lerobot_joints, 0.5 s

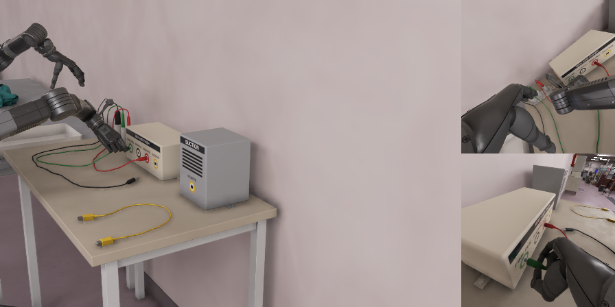R joints 112 1 -119 68 -104 91 -18, 636 -68 45, 49 3 -87, 7 -100 0, 3, tips 17 35 106, 18 60 107, 6 45 62, -10 43 56, -22 42 51. L joints 132 27 -83 93 90 -97 66, 472 76 308, 0 0 -100, -100 0 0, 96, tips 15 12 123, 21 -106 124, 4 -106 125, -13 -107 122, -28 -104 102. Torso joints 240. Base. Camera -139 -2013 702, 53 79 -31, 83 -55 2
{"right_j1.pos": 112.2, "right_j2.pos": 0.6, "right_j3.pos": -119.5, "right_j4.pos": 68.4, "right_j5.pos": -104.2, "right_j6.pos": 91.1, "right_j7.pos": -18.4, "right_grip.pos": 3, "right_thumb_x.pos": 17.2, "right_thumb_y.pos": 35.0, "right_thumb_z.pos": 105.6, "right_index_x.pos": 18.2, "right_index_y.pos": 60.5, "right_index_z.pos": 107.2, "right_middle_x.pos": 6.3, "right_middle_y.pos": 45.2, "right_middle_z.pos": 62.4, "right_ring_x.pos": -10.0, "right_ring_y.pos": 43.4, "right_ring_z.pos": 55.7, "right_little_x.pos": -21.9, "right_little_y.pos": 42.1, "right_little_z.pos": 51.0, "left_j1.pos": 131.8, "left_j2.pos": 27.5, "left_j3.pos": -83.1, "left_j4.pos": 93.5, "left_j5.pos": 90.1, "left_j6.pos": -96.7, "left_j7.pos": 66.0, "left_grip.pos": 100, "left_thumb_x.pos": 15.1, "left_thumb_y.pos": 12.0, "left_thumb_z.pos": 123.1, "left_index_x.pos": 21.1, "left_index_y.pos": -105.6, "left_index_z.pos": 124.2, "left_middle_x.pos": 4.0, "left_middle_y.pos": -106.2, "left_middle_z.pos": 125.3, "left_ring_x.pos": -12.5, "left_ring_y.pos": -106.9, "left_ring_z.pos": 121.5, "left_little_x.pos": -28.1, "left_little_y.pos": -104.4, "left_little_z.pos": 102.2, "t1.pos": 239.9, "forward.pos": 0.0, "left.pos": 0.0, "turn_left.pos": 0.0}

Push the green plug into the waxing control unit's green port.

{"right_j1.pos": 111.6, "right_j2.pos": -0.2, "right_j3.pos": -119.5, "right_j4.pos": 66.2, "right_j5.pos": -104.3, "right_j6.pos": 90.7, "right_j7.pos": -19.6, "right_grip.pos": 0, "right_thumb_x.pos": 20.3, "right_thumb_y.pos": 55.2, "right_thumb_z.pos": 93.4, "right_index_x.pos": 22.3, "right_index_y.pos": 41.4, "right_index_z.pos": 95.2, "right_middle_x.pos": 6.3, "right_middle_y.pos": 45.2, "right_middle_z.pos": 63.3, "right_ring_x.pos": -9.9, "right_ring_y.pos": 43.3, "right_ring_z.pos": 55.8, "right_little_x.pos": -21.2, "right_little_y.pos": 41.3, "right_little_z.pos": 51.7, "left_j1.pos": 131.7, "left_j2.pos": 27.4, "left_j3.pos": -83.2, "left_j4.pos": 93.3, "left_j5.pos": 90.1, "left_j6.pos": -96.7, "left_j7.pos": 65.9, "left_grip.pos": 100, "left_thumb_x.pos": 15.1, "left_thumb_y.pos": 12.0, "left_thumb_z.pos": 123.1, "left_index_x.pos": 21.1, "left_index_y.pos": -105.6, "left_index_z.pos": 124.2, "left_middle_x.pos": 4.0, "left_middle_y.pos": -106.2, "left_middle_z.pos": 125.3, "left_ring_x.pos": -12.5, "left_ring_y.pos": -106.9, "left_ring_z.pos": 121.5, "left_little_x.pos": -28.1, "left_little_y.pos": -104.4, "left_little_z.pos": 102.2, "t1.pos": 239.9, "forward.pos": 0.2, "left.pos": 0.0, "turn_left.pos": 0.0}
